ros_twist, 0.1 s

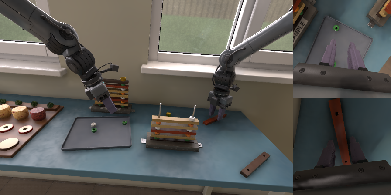R 471 -241 30, 8 -11 -99, -82 -57 0, 36. L 330 249 115, 19 -40 -90, -90 -43 0, 30. Base. Camera -188 110 429, 89 0 -45, 4 -100 6

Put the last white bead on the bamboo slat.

right_twist: {linear: {x: 0.000, y: 0.000, z: 0.000}, angular: {x: 0.00, y: 0.00, z: 0.00}}
right_gripper: {position: 0.036}
left_twist: {linear: {x: 0.033, y: 0.182, z: -0.127}, angular: {x: 0.00, y: 0.00, z: 0.00}}
left_gripper: {position: 0.030}
cmd_vel: {linear: {x: 0.000, y: 0.000}, angular: {z: 0.00}}
